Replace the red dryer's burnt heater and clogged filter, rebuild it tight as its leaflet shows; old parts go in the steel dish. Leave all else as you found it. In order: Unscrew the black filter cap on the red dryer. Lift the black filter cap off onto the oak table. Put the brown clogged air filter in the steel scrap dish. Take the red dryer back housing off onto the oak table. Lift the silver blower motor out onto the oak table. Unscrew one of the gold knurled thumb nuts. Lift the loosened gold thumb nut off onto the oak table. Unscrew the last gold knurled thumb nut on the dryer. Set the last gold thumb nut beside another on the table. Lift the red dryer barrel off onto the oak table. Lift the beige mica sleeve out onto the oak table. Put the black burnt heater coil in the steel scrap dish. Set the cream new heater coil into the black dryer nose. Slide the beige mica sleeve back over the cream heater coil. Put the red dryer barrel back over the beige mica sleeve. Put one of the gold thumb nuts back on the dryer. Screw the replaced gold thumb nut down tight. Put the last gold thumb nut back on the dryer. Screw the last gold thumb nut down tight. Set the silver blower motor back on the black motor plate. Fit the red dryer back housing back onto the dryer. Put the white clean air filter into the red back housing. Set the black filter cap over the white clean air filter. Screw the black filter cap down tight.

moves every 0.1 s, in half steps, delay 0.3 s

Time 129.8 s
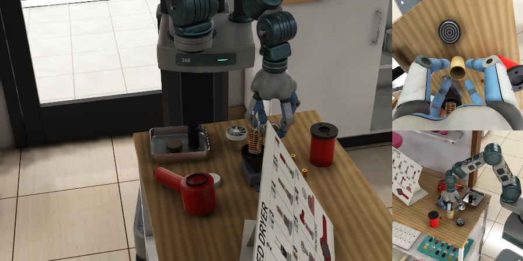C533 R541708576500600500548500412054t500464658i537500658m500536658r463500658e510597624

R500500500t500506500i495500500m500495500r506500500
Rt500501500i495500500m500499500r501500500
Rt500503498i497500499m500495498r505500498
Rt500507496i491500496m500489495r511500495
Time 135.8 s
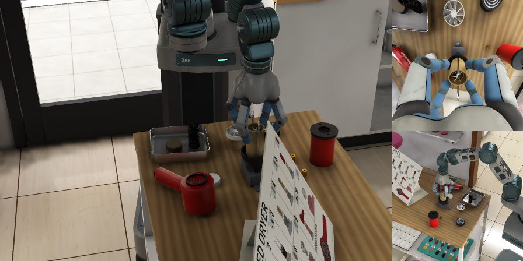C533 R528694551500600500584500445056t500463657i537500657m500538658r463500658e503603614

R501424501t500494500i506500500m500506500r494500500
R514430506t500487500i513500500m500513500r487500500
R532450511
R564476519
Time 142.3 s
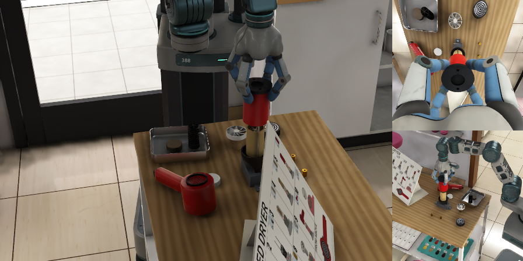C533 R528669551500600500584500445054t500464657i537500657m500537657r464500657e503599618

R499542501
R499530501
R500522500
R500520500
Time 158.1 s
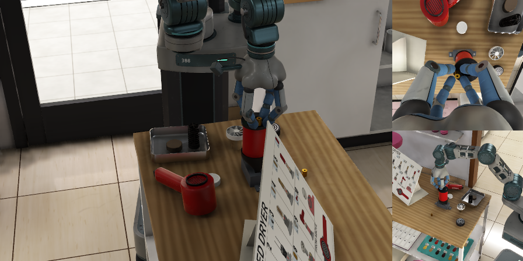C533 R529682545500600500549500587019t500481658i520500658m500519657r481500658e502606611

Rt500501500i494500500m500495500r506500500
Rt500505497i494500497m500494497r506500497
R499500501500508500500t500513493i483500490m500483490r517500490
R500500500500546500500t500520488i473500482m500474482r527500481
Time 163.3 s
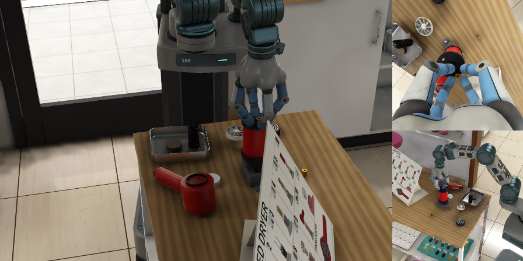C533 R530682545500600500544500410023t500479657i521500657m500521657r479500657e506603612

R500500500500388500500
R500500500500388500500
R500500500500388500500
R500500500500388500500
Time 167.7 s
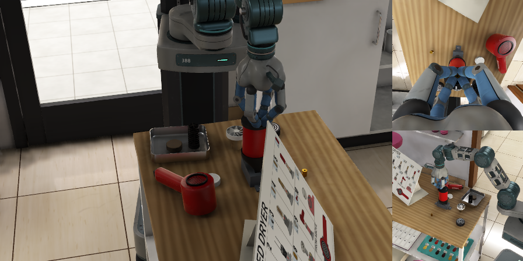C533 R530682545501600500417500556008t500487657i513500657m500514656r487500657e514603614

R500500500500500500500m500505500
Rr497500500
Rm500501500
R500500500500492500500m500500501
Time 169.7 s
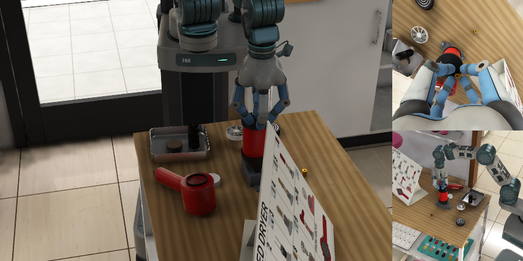C533 R530682545500600499514499401023t500479657i521500657m500521658r479500657e508603613

R500498500501388499500
R500500500500388500500
R500502500500388500500
R499500501500388500500
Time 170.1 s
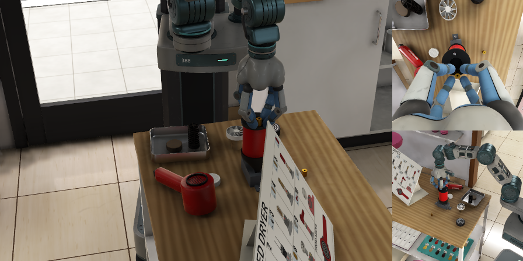C533 R529682545500600500588500452023t500479657i521500657m500521658r479500657e505604612

R497498500500388500500
R500500500500388500500
R503500500500388500500
R500500500500388500500t500504500i496500500m500495500r504500500
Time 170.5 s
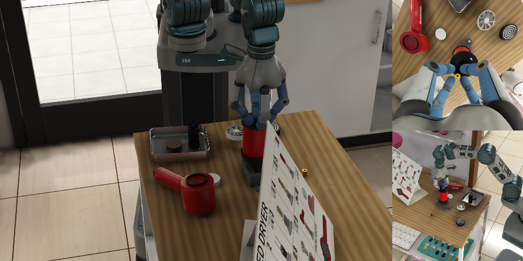C533 R529682545500600500597500523023t500479657i521500657m500521658r479500657e503605611

R500500500500388500500
R500500500500394500500t500504500i496500500m500495500r504500500
R500498500499432499500t500504500i496500500m500494500r504500500
Rt500504500i496500500m500495500r504500500
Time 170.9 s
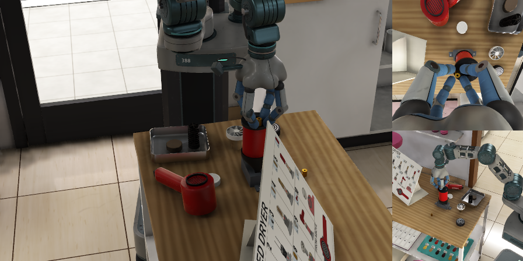C533 R529682545500600500549500587019t500481657i519500657m500519658r481500657e502606611

R500500500500496500500t500505500i496500500m500494499r505500500
Rt500499500i495500500m500500499r500500501
Rt500507496i490500494m500488493r510500494
R500502500500508500500t500514491i479500487m500477486r520500487
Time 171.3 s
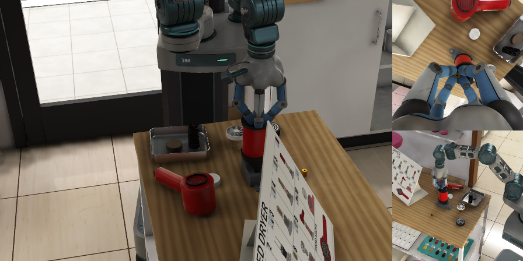C533 R529682545500600500511500599010t500485658i515500657m500514658r485500658e501607611

R500500500500548500500t500517490i476500484m500473483r525500484
R500498500500588500500t500513493i481500488m500478487r519500489
R500498500500608500500t500514493i479500487m500477486r520500488
R500498500500612500500t500515491i477500485m500475484r523500485
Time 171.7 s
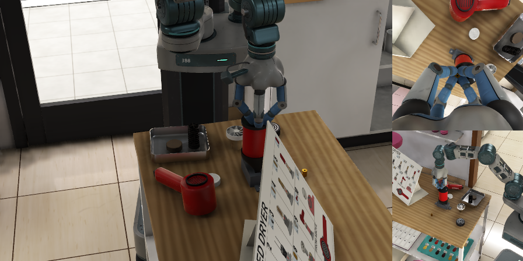C533 R530682545500600500517500599007t500487657i513500657m500513657r487500657e501607611

R500498500500614500500t500517490i474500483m500472482r526500483
R500498500500614500500t500518489i473500482m500471481r526500482
R500498500500612500500
R500498500500612500500
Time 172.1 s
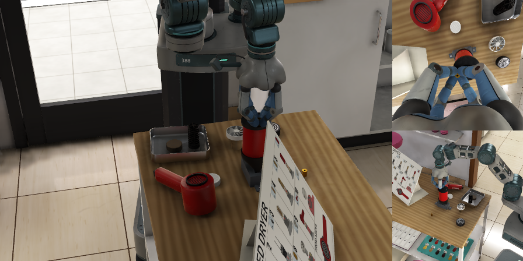C533 R530682545500600500581500558006t500487656i513500657m500512657r487500656e503606611

R500498500500612500500
R500498500500612500500
R500498500500612500500
R499498501501612501500
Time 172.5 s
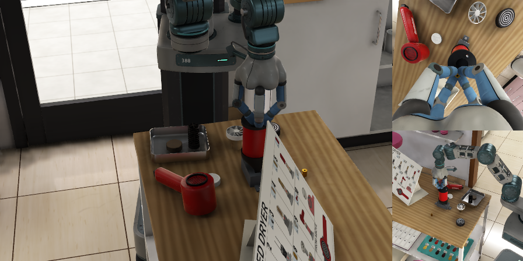C533 R530682545500600500598500479006t500487656i512500657m500512657r487500656e504604612

R499498501501612501500e504500499
R500498500500614500500
R499498501500614500500
R499498501500612500500
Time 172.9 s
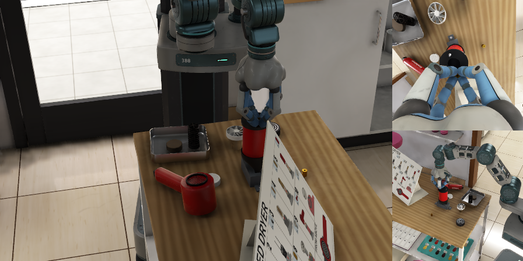C533 R530682545500600500551500414006t500487656i512500657m500512657r487500656e507603612

R500498500500612500500
R499498501500612500500
R499498501500612500500
R500498500500612500500
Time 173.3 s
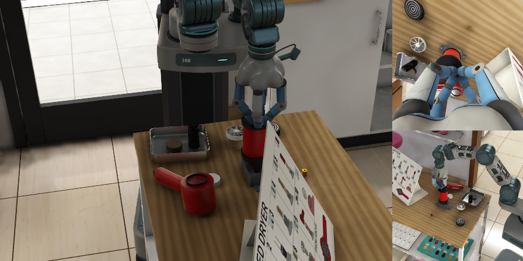C533 R530682545500600500461500408006t500487656i512500657m500512657r487500656e509603613

R500498500500614500500
R500498500500614500500
R500498500500612500500
R500498500500612500500
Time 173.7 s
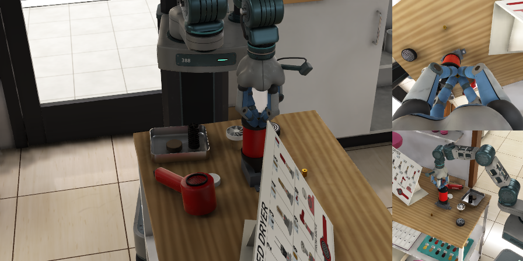C533 R530682545500600500410500457006t500487656i512500657m500512657r487500656e511603613

R500498500500614500500
R501498501500606500500
R501494501500566500500
R500492500500524500500
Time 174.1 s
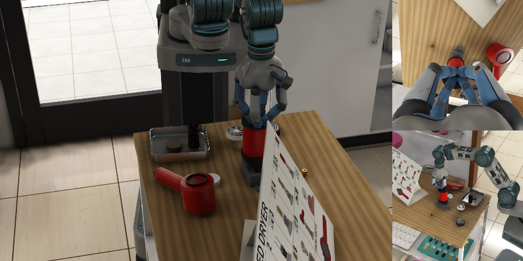C533 R529682545500600500407500538006t500487656i512500657m500512657r487500656e513603614

R500492500
hold
Rt500517490i473500481r526500483
hold
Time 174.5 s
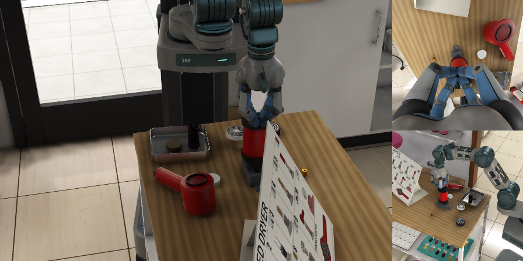C533 R529682545500600501429500571006t500487656i512500656m500512657r487500656e514603614

Rt500513493i479500486m500478486r520500488
R500492500499502501500t500504498i493500496m500492496r507500496
Rt500499500i501500500m500501500r499500500
Rt500497500i503500500m500503500r497500500
Rt500495500i505500500m500504500r496500500
Rt500492500i508500500m500508499r493500500
Rt500495501r495500501
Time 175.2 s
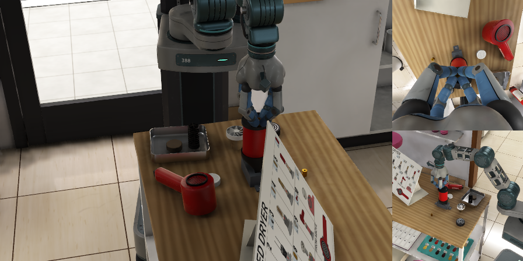C533 R530681545500600500430500571010t500486657i514500657m500515658r485500657e515603615

Rt500497501m500504500
hold
Rr499500500
R500498500
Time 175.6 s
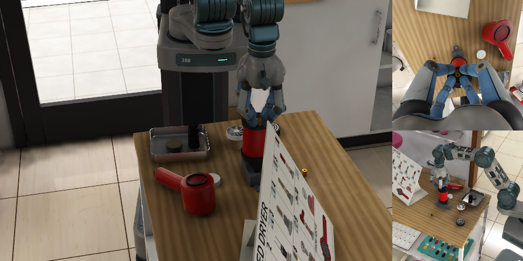C533 R530681545500600500430500571023t500479657i520500657m500521657r480500657e515603615

R499484501
R501470501500494500500t500494500i506500501m500506500r494500500
R511462503501466499500r494500500
R525460504500434500500t500495500
R542468507500410500500i502500500
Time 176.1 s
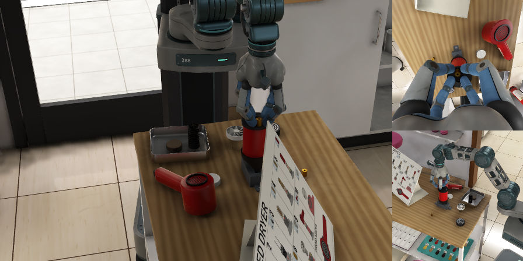C533 R530680545500600500430500571025t500478657i522500657m500522658r478500657e515603615

R556480511500396500500
R562496511500388500500
R563510510500386500500
R559526511500388500500
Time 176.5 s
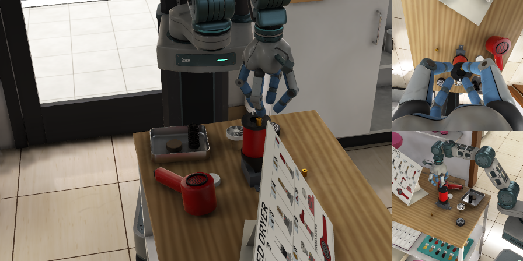C533 R536672546500600500404500527037t500472657i528500658m500528658r473500657e517602616

R551538510501388499500
R542546507501388499500
R535552506500388500500
R527556505500388500500
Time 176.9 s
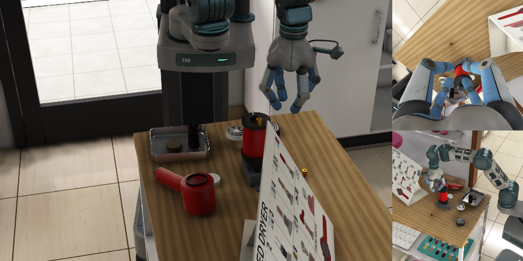C533 R549675549500600500415500447037t500472657i528500658m500528658r472500657e521605615

R521558505500388500500
R515560502500388497500
R513562502500388497500
R507562502500388500500
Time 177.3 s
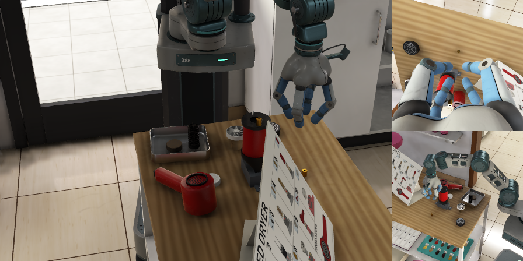C533 R556685550499600500472500404037t500472657i528500658m500528658r472500657e523607613

R504564502500392500500
R503570500499414499500
R500572500499442499500
R501560501500470500500
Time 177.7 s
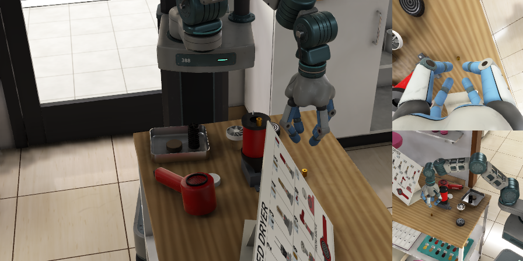C533 R559700550500600500561501420037t500472657i528500658m500528658r472500657e524613609

R501542501500490500500
R500522500
hold
hold
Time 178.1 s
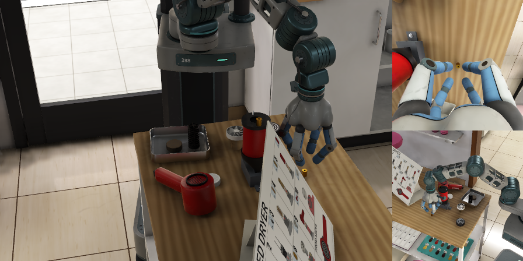C533 R559712550500600501585500447037t500472657i528500658m500528658r472500657e524617606

hold
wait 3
R500508500t500505500i494500500m500494500r505500500
R501516501
R501526501t500505500r505500500
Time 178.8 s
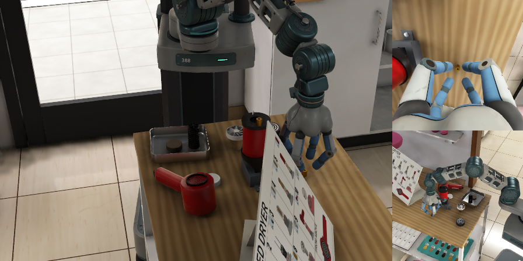C533 R559715550500600500585500448037t500472657i528500658m500528658r472500657e525619606

R500532500t500504498i493500497m500493497r507500497
R500528500t500504500i495500500m500495500r504500500
R500518500t500504500i496500500m500496500r504500500
Rt500503501i497500501m500497501r502500501
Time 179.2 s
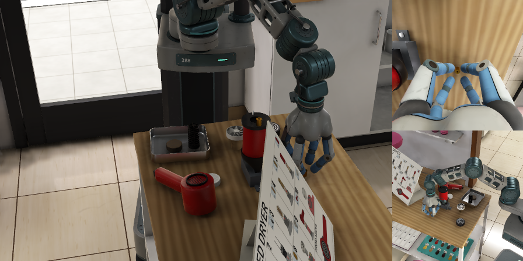C533 R559719551500600500585500448026t500477657i522500658m500522658r477500657e525620605

R499502501t500504500i496500500m500496500r503500500
Rt500504500i495500500m500495500r504500500
Rt500505500i495500500m500495500
Rt500505500i495500500m500495500r504500500
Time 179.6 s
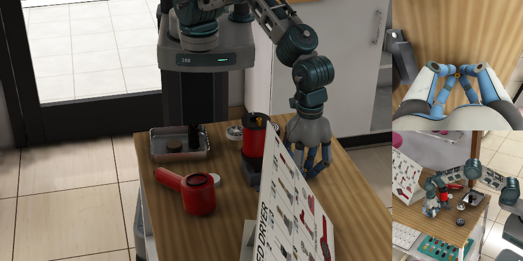C533 R559723551500600500585500448016t500482657i517500657m500517657r482500657e526622604

Rt500501500i499500500m500499500r501500500
R500498500t500508495i488500493m500487493r512500494
R500490500t500515491i477500485m500477485r522500487
R500476500t500519488i471500480m500471479r528500481
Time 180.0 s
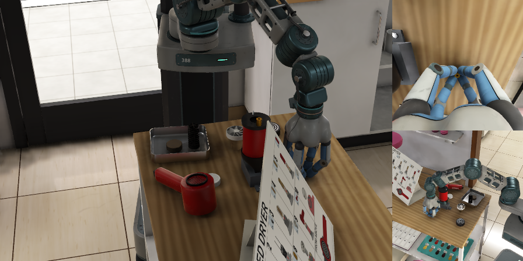C533 R559723551500600500585500448009t500486658i513500658m500514658r485500658e526622604

R500450500i473500481m500472480r527500482
R500426500500498500500t500517489
R500410500500492500500
R499404499500478500500
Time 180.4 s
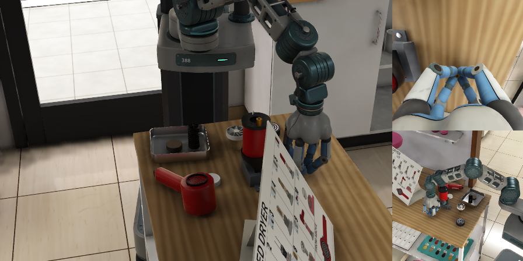C533 R559719551500600500585500448006t500487656i512500657m500512657r487500656e526621605

R493406501500446500500
R484410504501414501500
R472416505501400501500
R460422507500398500500
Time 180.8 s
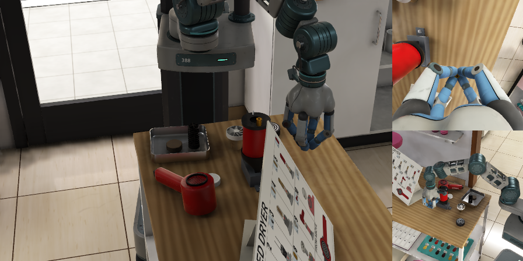C533 R558698551501600500594499466006t500487656i511500657m500512657r487500656e522612610

R444432511500396500500
R433444513500396500500
R424458515501396501500
R419472515501398501500
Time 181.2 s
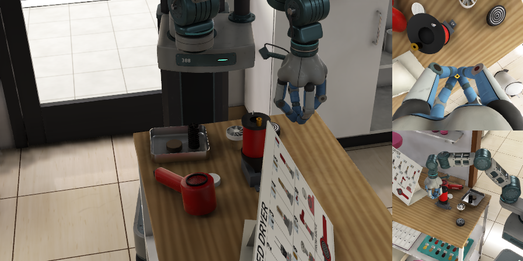C533 R552683552500600500595500530006t500487656i511500657m500512657r487500656e516607613

R420488517501404501500
R429504514500412500500
R454516510500438500500
R479520503500466500500
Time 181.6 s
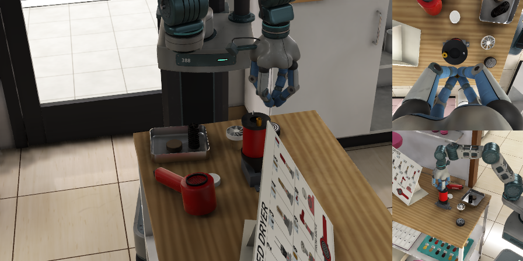C533 R536675555500600500549500587005t500487656i511500657m500512657r487500656e504601618

R494514500501486501500
hold
R500500500500500500500
hold
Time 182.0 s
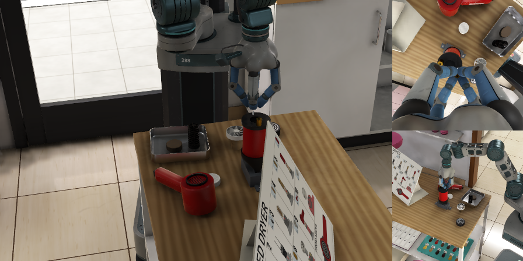C533 R527678557500600500511500599005t500487656i511500657m500512657r487500656e496599620

hold
hold
Rt500516491r527500482
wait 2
R499508501e493506498
R499514501
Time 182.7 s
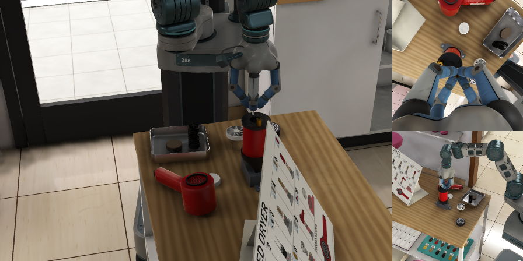C533 R527678557500600500511500599006t500487656i511500657m500512657r487500656e496599620

R497512500
R500508500
R500506500
hold
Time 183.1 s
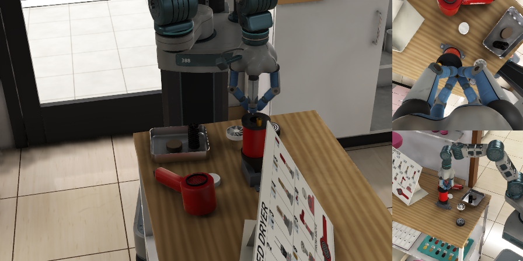C533 R527680557500600500511500599006t500487656i511500657m500512657r487500656e496600620

hold
hold
R500502500
R500504500
R500506500
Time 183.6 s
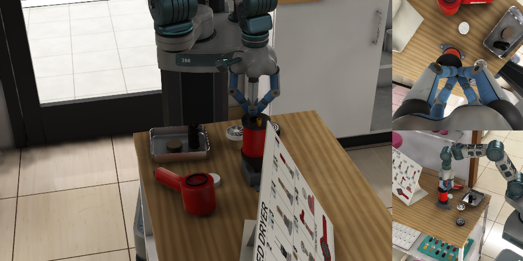C533 R527681557500600500511500599006t500487656i511500657m500512657r487500656e495600620

R500506500500508500500
R500504500500546500500
R500502500500588500500
R500502500500608500500
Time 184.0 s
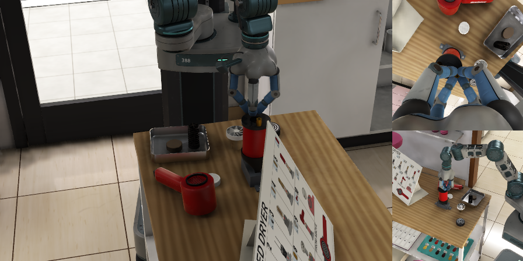C533 R527682557500600500512500599006t500487656i511500657m500512657r487500656e495600620

R500502500500612500500
R500502500500612500500
R500502500500612500500
R500502500500612500500
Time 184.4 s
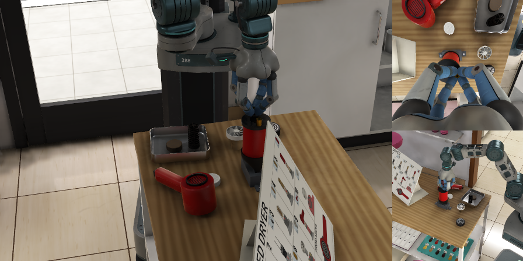C533 R527682557500600500568500573006t500487656i511500657m500512657r487500656e496599620

R500502500501614501500
R500502500501614501500
R500502500500612500500
R499502499500612500500
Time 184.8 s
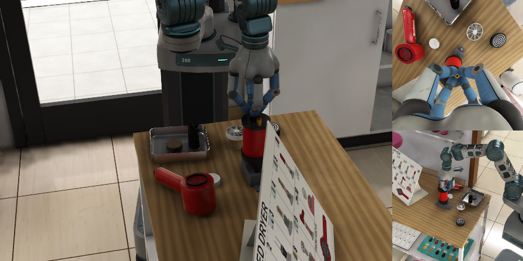C533 R527682557500600500600500500006t500487656i511500657m500512657r487500656e498598621

R499502499500612500500
R499502499500612500500
R499502499500612500500
R499502499500614500500
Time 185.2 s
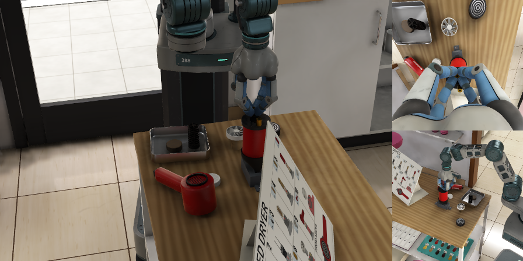C533 R527682557500600500567500426006t500487656i511500657m500512657r487500656e500597621

R499502499500614500500
R499502499500612500500
R499502499500612500500
R499502499500612500500
